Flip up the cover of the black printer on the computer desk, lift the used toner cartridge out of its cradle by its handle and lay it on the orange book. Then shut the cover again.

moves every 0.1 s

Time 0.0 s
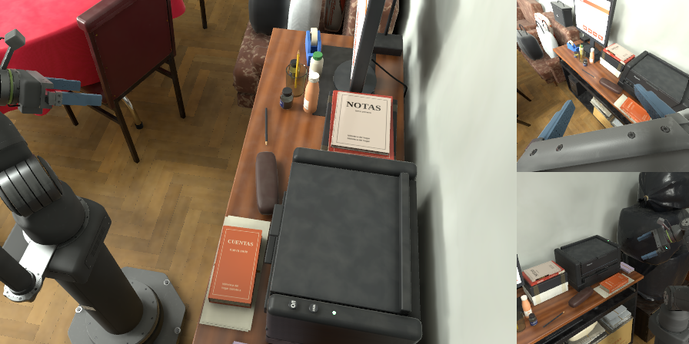C555 R418660408576551541562464430110

hold
R504503498499500500500
R511507495497500500493
R520511491494499501500
R528516488492499501500
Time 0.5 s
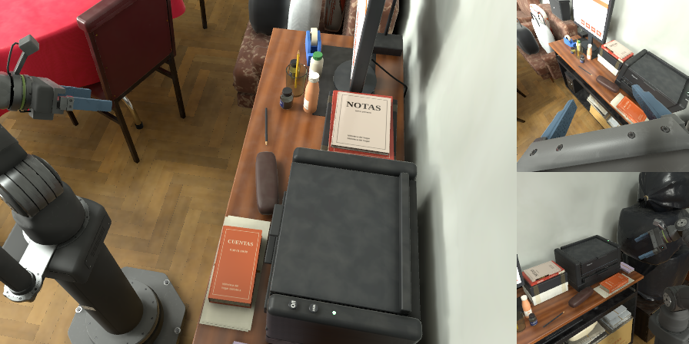C555 R424664405575554538563461433103

R535519486490499501494
R542523483487499501500
R547526480486499501494
R550529478485499502500
R551529478485499502494
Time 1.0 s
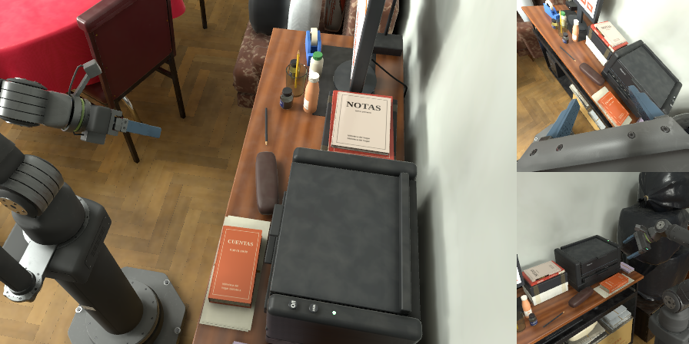C555 R448678395572565526566448446085

R551528478485499501500
R549527478485499501494
R551528477485499502500
R551528478485499502493
R551528478485498501500
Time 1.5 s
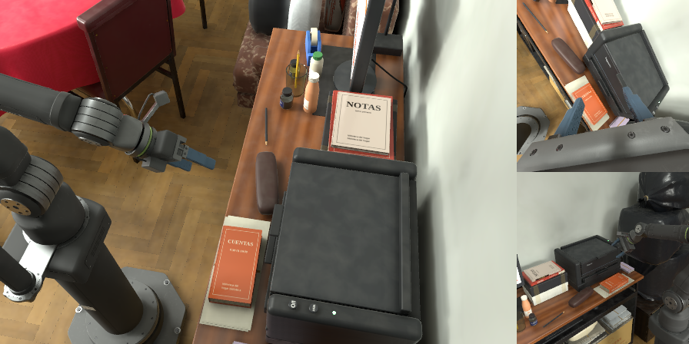C555 R475693384569572509570438464072

R551528477485498501494
R549527477485499501500
R550527478486499501496
R544524481487499501500
R538520483489499501500
